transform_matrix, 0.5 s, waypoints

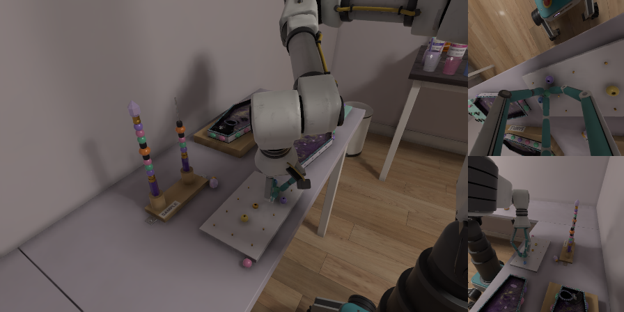R 372 -44 35, 12 -42 -90, 82 56 -15, 13, tips 0 -11 199, 12 7 200, -12 7 199. Camera 167 430 492, 47 -67 -57, -83 -56 -3
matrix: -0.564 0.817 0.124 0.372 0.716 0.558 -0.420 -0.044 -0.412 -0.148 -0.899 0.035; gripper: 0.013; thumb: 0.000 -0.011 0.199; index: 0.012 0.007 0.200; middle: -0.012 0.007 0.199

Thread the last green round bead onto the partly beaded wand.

matrix: -0.531 0.837 0.134 0.372 0.730 0.532 -0.429 -0.044 -0.430 -0.130 -0.893 0.028; gripper: 0.019; thumb: 0.000 -0.014 0.200; index: 0.014 0.009 0.200; middle: -0.015 0.009 0.200
